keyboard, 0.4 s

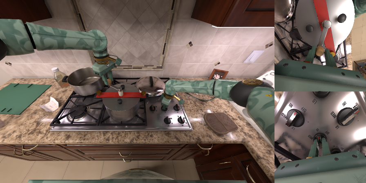R 203 561 401, -1 100 0, -51 0 -86, 13. L -166 334 422, 0 100 0, -50 1 -87, 31. Base. Head 0 45. Camera 597, 0 71 71, 100 0 0

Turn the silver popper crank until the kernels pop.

R> x13
